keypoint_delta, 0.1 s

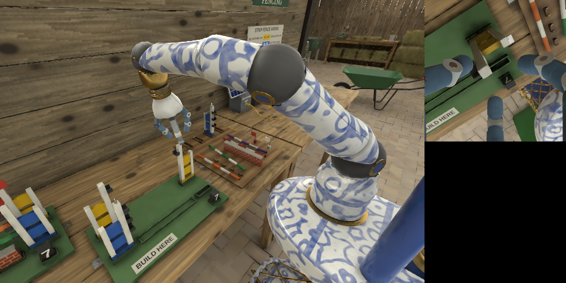R -111 330 578, 20 96 17, 96 -16 -22, 51, tips 0 -33 147, 29 17 147, -29 17 147. Base. Camera 1407, 0 53 85, 100 0 0

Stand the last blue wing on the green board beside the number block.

R510480533488503492500502507t500499500i500500500m500500500 B500500500
